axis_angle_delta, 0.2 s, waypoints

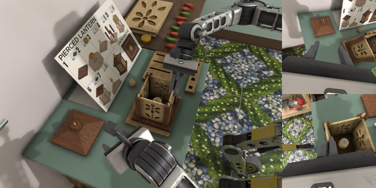R 493 9 159, 4 67 -74, 100 -5 0, 5. L 602 258 209, 62 -37 -70, -51 -86 0, 58. Base. Camera 451 463 746, 20 -56 -80, -95 -31 -2

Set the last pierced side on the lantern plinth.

right position: 0.0 0.0 -1.7; rotation: 0.32 -0.66 -0.68 0.1; gripper: 0.0
left position: 0.0 0.0 0.0
base: 0.0 0.0 0.0
